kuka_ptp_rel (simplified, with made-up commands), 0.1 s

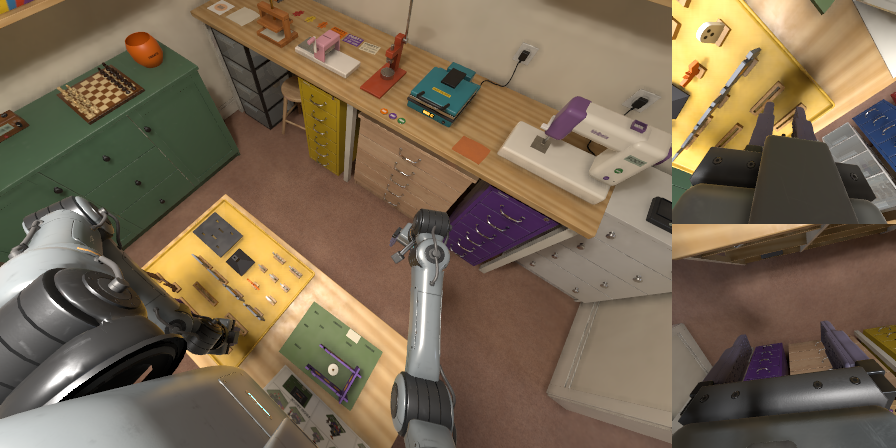R joints 26 -13 -24 68 -1 -97 28, 531 11 311, 0 0 -100, 0 100 0, 94. L joints 2 66 -103 114 14 -48 28, -9 301 152, 0 0 -100, -83 -56 0, 28. Torso joints 724. Base. Head 39 66. Camera 206 37 1054, 32 26 -91, 63 -78 0

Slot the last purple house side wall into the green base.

L: PTP_REL {A1 1.02, A2 1.89, A3 -2.44, A4 -1.52, A5 1.08, A6 3.50, A7 -3.69}
